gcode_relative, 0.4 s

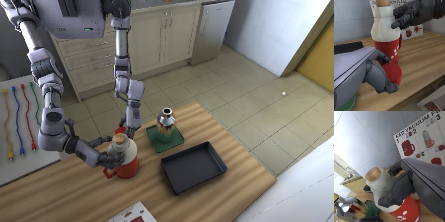R 671 162 183, -29 88 -37, 95 31 0, 76, tips 16 1 124, 24 87 125, 5 96 125, -11 41 61, -27 38 56. L 533 173 79, 15 -50 -85, -97 -25 -2, 58, tips 15 -9 125, 24 -81 126, 5 -82 125, -12 -43 56, -28 -40 50. Base. Camera 1031 241 776, -65 18 -74, 19 98 7

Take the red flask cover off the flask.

T1 G91 G1 X0.0 Y0.0 Z0.0 A0.0 B0.0 C0.0 S61.0
T2 G91 G1 X-1.1 Y-2.9 Z-37.3 A0.1 B-0.1 C0.5 S42.7
